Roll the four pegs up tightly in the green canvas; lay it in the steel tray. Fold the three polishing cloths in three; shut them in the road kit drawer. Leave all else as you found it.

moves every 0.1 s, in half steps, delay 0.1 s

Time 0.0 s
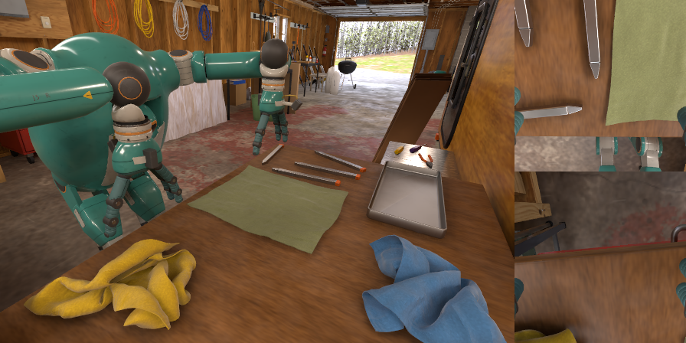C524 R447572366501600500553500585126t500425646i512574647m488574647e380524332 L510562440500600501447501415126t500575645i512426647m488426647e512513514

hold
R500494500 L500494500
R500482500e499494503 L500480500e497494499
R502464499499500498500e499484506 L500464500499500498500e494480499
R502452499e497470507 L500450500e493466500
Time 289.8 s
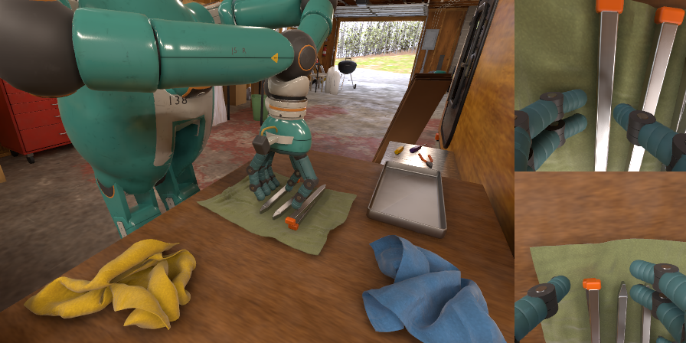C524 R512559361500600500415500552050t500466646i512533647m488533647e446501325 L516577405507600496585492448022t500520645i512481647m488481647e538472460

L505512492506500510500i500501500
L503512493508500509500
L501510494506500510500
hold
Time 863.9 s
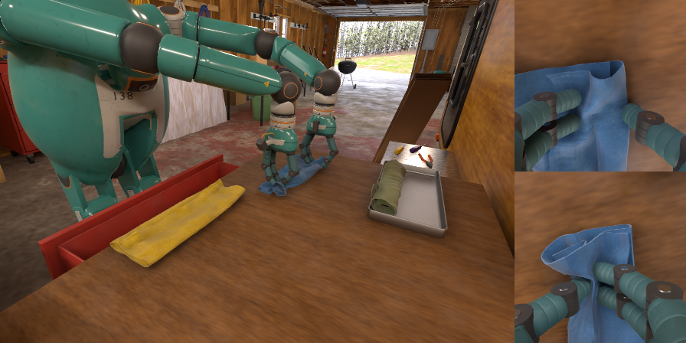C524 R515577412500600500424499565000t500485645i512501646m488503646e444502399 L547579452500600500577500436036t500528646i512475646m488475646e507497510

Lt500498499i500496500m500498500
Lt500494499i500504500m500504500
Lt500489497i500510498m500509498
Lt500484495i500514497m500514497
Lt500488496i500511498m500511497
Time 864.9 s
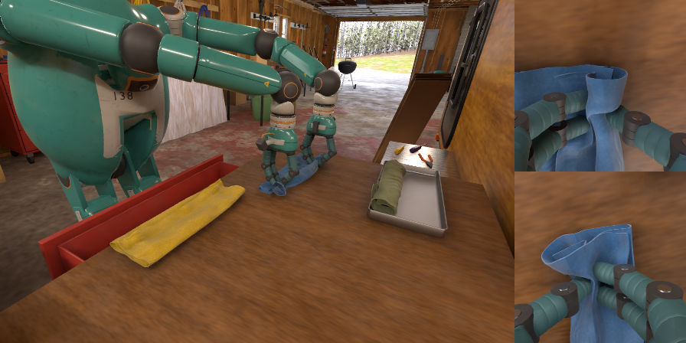C524 R515577412500600500424499565000t500485645i512501646m488503646e444502399 L547579452500600500576500436012t500514643i512484644m488485645e507497509

L500494500t500503501i500498501m500498501
L500484500t500502501
L500474500
L500472500t500501501i500499501
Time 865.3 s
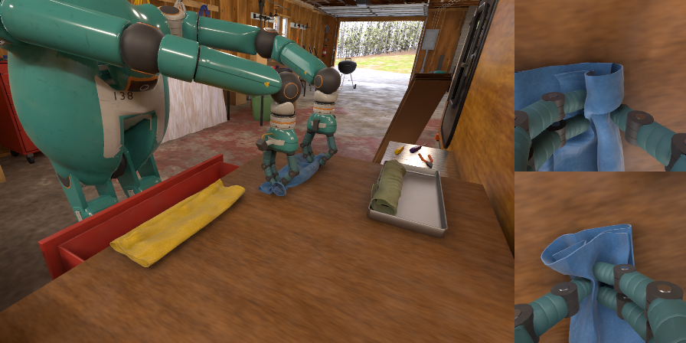C524 R515577412500600500424499565000t500485645i512501646m488503646e444502399 L547578452500600500577500436017t500517644i512483645m488483646e507496510

L500480500
Lt500508501i500493501m500492501
L500498500t500508500
hold
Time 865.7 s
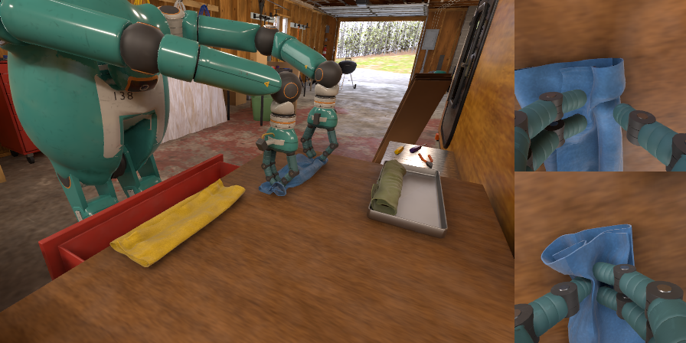C524 R515577412500600500424499565000t500485645i512501646m488503646e444502399 L547574452500600500577500436025t500522646i512479647m488479646e507494511

hold
R500500500 L495498506500498500500
L488498514500496500500t500503500i500496500m500496500
L483500521500494500500t500503500
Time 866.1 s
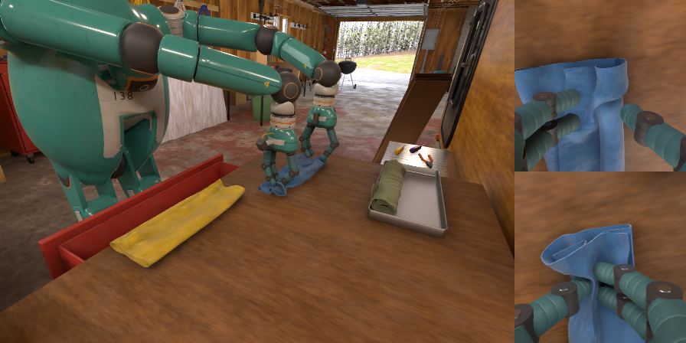C524 R515577412500600500424499565000t500485645i512501646m488503646e444502399 L547573453500600500577500436034t500526645i512475647m488475647e507493512

L480500520500494500500
L480500520i500499500m500499500
L481504517
L483512513500500500500
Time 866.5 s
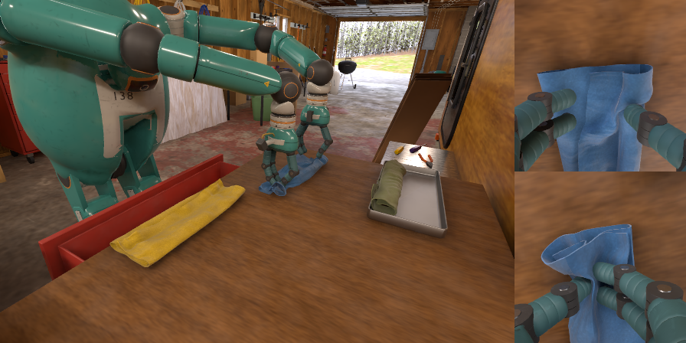C524 R515577412500600500424499565000t500485645i512501646m488503646e444502399 L543573457500600500579500439040t500529645i512472647m488472647e507492518

L486518511
L490522507
L497524502
L498516501
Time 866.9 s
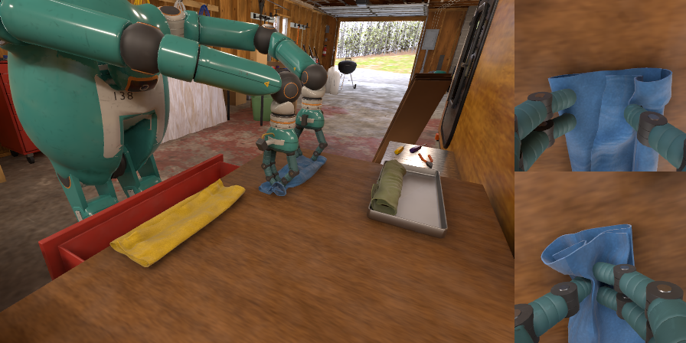C524 R515577412500600500424499565000t500485645i512501646m488503646e444502399 L540577459500600500579500439040t500529645i512472647m488472647e506493521

L500506500
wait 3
L500502500
hold
L500502500
hold
L500502500
hold
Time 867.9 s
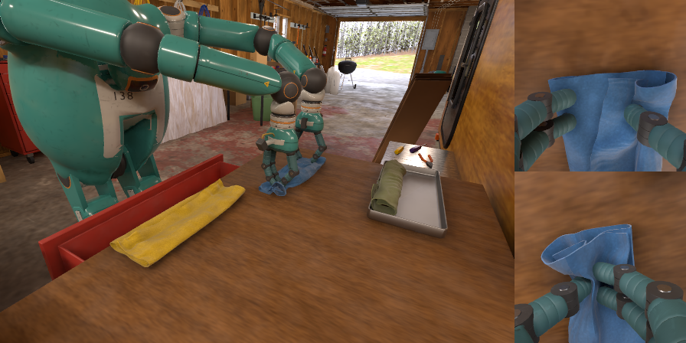C524 R515577412500600500424499565000t500485645i512501646m488503646e444502399 L540579459500600500579500439040t500529645i512472647m488472647e506494520

L500504500
Li500501500m500501500
L498502501t500493499i500506499m500506499
L497502502t500486496i500512497m500512497
L495502504t500476491i500519494m500519494
L495502504t500474489i500522493m500521493
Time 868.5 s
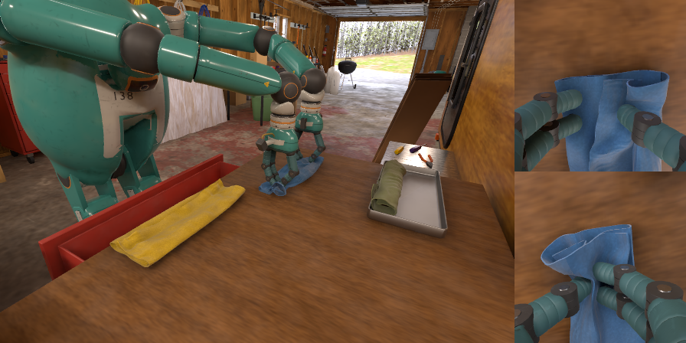C524 R515577412500600501424499565000t500485645i512501646m488503646e444502399 L539579460500600500579500439023t500520643i512480645m488480645e506494521

L495502504t500482493m500516495
L495502504t500493498i500509498m500508498
L495502506t500496501i500505500m500505500
L495502506t500498501i500504500m500504500
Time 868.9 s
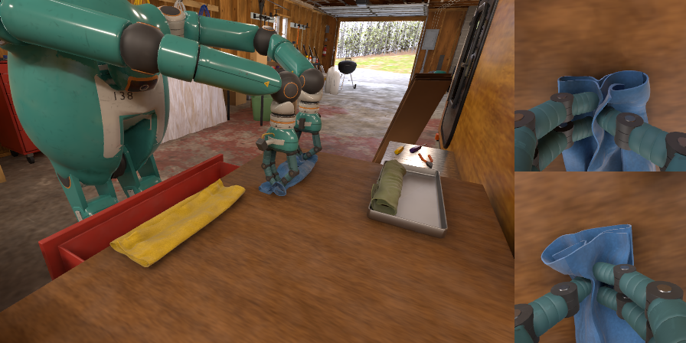C524 R515577412500600500424499565000t500485645i512501646m488503646e444502399 L538579460500600500579500439000t500506638i512491642m488491642e506494522

L495502504t500498501
L497502502t500500501i500502500m500502500
Lt500502502i500500501m500500501
L498504501t500503502i500499501m500499501
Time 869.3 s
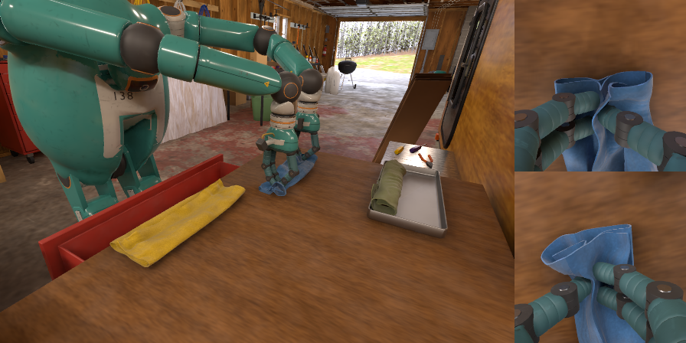C524 R515577412500600500424499565000t500485645i512501646m488503646e444502399 L537579461500600500579500439000t500507641i512492644m488491644e505494523

Lt500503502
L500502500t500504502i500498501m500498501
Lt500504502
Lt500504502i500497501m500498501
Lt500504502m500498501
Li500497501
Lt500504502
Lt500502501i500500501m500501500
Lt500493497i500507498m500507497
L500506500t500483492i500514494m500514494
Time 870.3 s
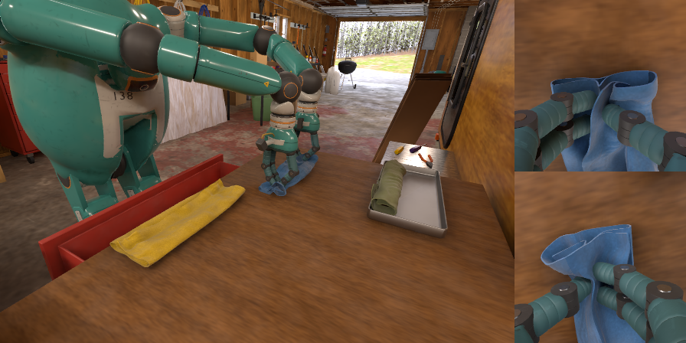C524 R515577412500600500424499565000t500485645i512501646m488503646e444502399 L537579461500600500579500439004t500510643i512489645m488489646e505494523

Lt500477487i500519491m500519491
hold
Li500517492
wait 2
R500496500 L500500503
R500492500 L500494503
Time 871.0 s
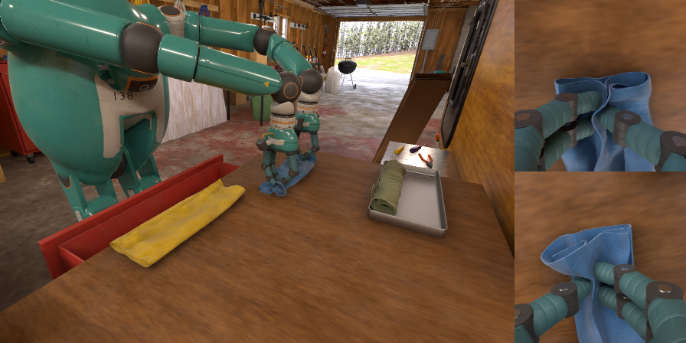C524 R515577412500600500424499565000t500485645i512501646m488503646e444502399 L537580461500600500579500439000t500506642i512493644m488493644e505494523

R500486500 L500484500
R498484501 L502478499m500517492
R497482500 L502476499t500479488
R496484501 L500476500
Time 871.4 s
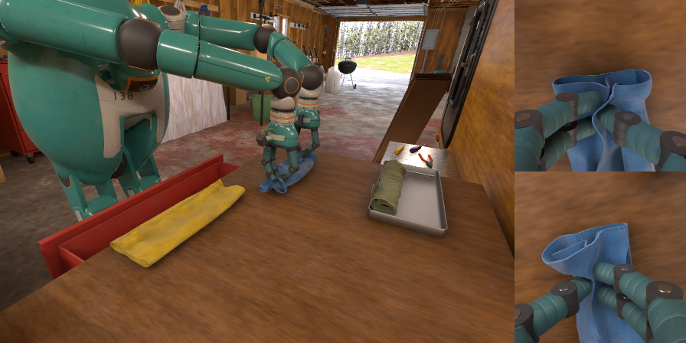C524 R515574413500600500424500565000t500485645i512501646m488503646e444500396 L537576461500600500579500439000t500506642i512494644m488493644e505492523

R498486501 L500480500i500517491m500518491
R500492500 L500486500
R500496500
hold
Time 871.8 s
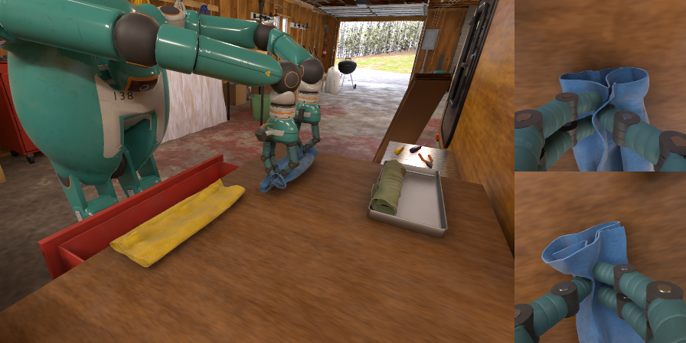C524 R515572413500600500424499565000t500485645i512501646m488503646e444498394 L537572461500600500579500439000t500506642i512494644m488493645e505490524

hold
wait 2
R487478500500496500500 L487478500500496500500
R472458499500494500500 L473456498500494500500
R462458496500494500500 L464456495500494500500
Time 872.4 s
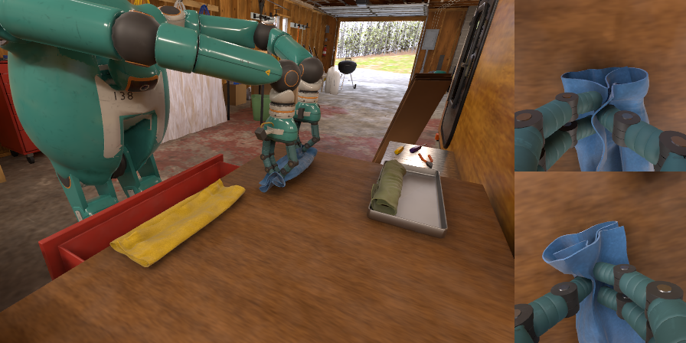C524 R514571413499600500424499564000t500485645i512501646m488503646e444497391 L537572461500600500579500439000t500506642i512494644m488493645e505489525

R455474497501494502500 L455474494501494502500
R451484495501494502500 L451486495
R446490491500494500500e478478439 L448490492500496500500
R440494488500494500500e475478441 L445494487500496500500
